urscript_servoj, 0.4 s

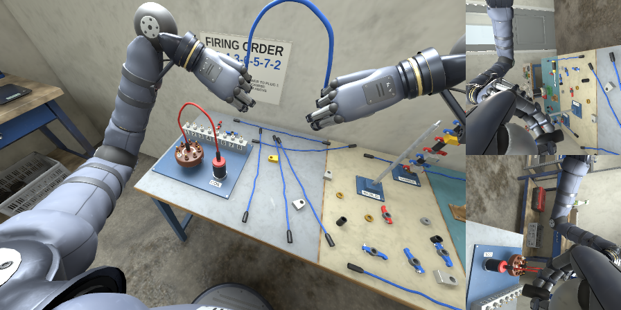R joints 83 49 -56 110 116 -70 -79, 480 -85 402, 54 38 -75, -60 80 -2, 10, tips 15 33 124, 23 58 125, 7 57 125, -10 43 56, -22 41 51. L joints 61 27 -20 105 96 -96 -82, 508 88 403, 58 -45 -68, 64 77 4, 9, tips 16 -34 124, 24 -58 125, 6 -59 126, -10 -43 56, -22 -42 51. Torso joints 705. Base. Camera 127 19 636, 65 16 -74, 24 -97 0
servoj([1.4524, 0.8597, -0.9748, 1.9227, 2.0240, -1.2217, -1.3801]) # right
rq_move(229) # right
set_thumb([0.015, 0.033, 0.124]) # right
set_index([0.023, 0.058, 0.125]) # right
set_middle([0.007, 0.057, 0.125]) # right
set_ring([-0.010, 0.043, 0.056]) # right
set_little([-0.022, 0.041, 0.051]) # right
servoj([1.0611, 0.4782, -0.3515, 1.8411, 1.6729, -1.6723, -1.4260]) # left
rq_move(230) # left
set_thumb([0.016, -0.034, 0.124]) # left
set_index([0.024, -0.058, 0.125]) # left
set_middle([0.006, -0.059, 0.126]) # left
set_ring([-0.010, -0.043, 0.056]) # left
set_little([-0.022, -0.042, 0.051]) # left
set_torso([0.705])
set_base([0.000, 0.000, 0.0000])

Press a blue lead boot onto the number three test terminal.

servoj([1.4550, 0.8572, -0.9752, 1.9274, 2.0204, -1.2207, -1.3722]) # right
rq_move(255) # right
set_thumb([0.017, 0.051, 0.118]) # right
set_index([0.022, 0.049, 0.122]) # right
set_middle([0.006, 0.049, 0.122]) # right
set_little([-0.021, 0.041, 0.051]) # right
servoj([1.0586, 0.4832, -0.3474, 1.8486, 1.6754, -1.6734, -1.4263]) # left
rq_move(255) # left
set_thumb([0.016, -0.052, 0.118]) # left
set_index([0.023, -0.049, 0.122]) # left
set_middle([0.006, -0.050, 0.122]) # left
set_little([-0.021, -0.041, 0.051]) # left
set_base([-0.012, 0.000, 0.0654])
